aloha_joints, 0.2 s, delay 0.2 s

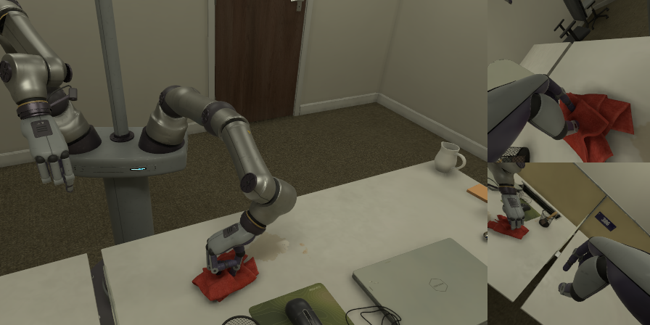R joints -32 32 94 -35 31 26, 567 0 268, 0 0 -100, 89 46 0, 7, tips 16 30 137, 24 72 138, 6 37 98, -11 30 88. L joints 17 63 35 19 79 -112, 623 357 30, 14 0 -99, -4 100 -1, 4, tips 17 -30 137, 24 -64 137, 5 -35 96, -11 -30 86. Camera 1313 318 778, -85 9 -53, 9 100 4
[0.299, 1.108, 0.615, 0.333, 1.382, -1.956, 0.03, 0.017, -0.030, 0.137, 0.024, -0.064, 0.137, 0.005, -0.035, 0.096, -0.011, -0.030, 0.086, -0.562, 0.559, 1.635, -0.611, 0.548, 0.448, 0.07, 0.016, 0.030, 0.137, 0.024, 0.072, 0.138, 0.006, 0.037, 0.098, -0.011, 0.030, 0.088]

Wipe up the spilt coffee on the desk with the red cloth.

[0.280, 1.110, 0.554, 0.324, 1.448, -1.957, 0.02, 0.016, -0.032, 0.136, 0.024, -0.066, 0.137, 0.005, -0.035, 0.096, -0.011, -0.030, 0.086, -0.562, 0.559, 1.634, -0.609, 0.548, 0.446, 0.07, 0.016, 0.030, 0.137, 0.024, 0.072, 0.138, 0.005, 0.037, 0.099, -0.011, 0.030, 0.088]
